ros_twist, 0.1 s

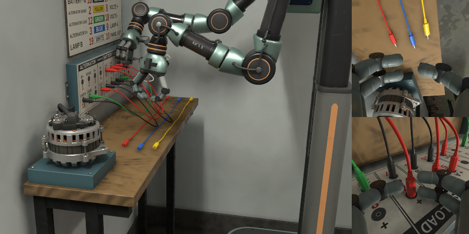R 657 -54 197, 17 58 -80, 0 81 59, 16, tips 0 -17 129, 12 16 131, -12 16 131. L 465 266 151, 15 15 -98, -94 32 -9, 18, tips 0 18 129, 12 -17 130, -12 -17 130. Base. Camera 113 1509 501, 20 -93 -30, -98 -21 1

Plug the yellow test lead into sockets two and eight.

right_twist: {linear: {x: -0.103, y: -0.111, z: 0.081}, angular: {x: -0.10, y: 0.11, z: -0.38}}
right_gripper: {position: 0.017}
right_thumb: {thumb_x: 0.000, thumb_y: 0.000, thumb_z: 0.000}
right_index: {index_x: 0.000, index_y: 0.000, index_z: 0.000}
right_middle: {middle_x: 0.000, middle_y: 0.000, middle_z: 0.000}
left_twist: {linear: {x: -0.041, y: 0.010, z: -0.093}, angular: {x: -0.03, y: 0.03, z: 0.33}}
left_gripper: {position: 0.018}
left_thumb: {thumb_x: 0.000, thumb_y: 0.000, thumb_z: 0.000}
left_index: {index_x: 0.000, index_y: 0.000, index_z: 0.000}
left_middle: {middle_x: 0.000, middle_y: 0.000, middle_z: 0.000}
cmd_vel: {linear: {x: 0.000, y: 0.000}, angular: {z: 0.00}}
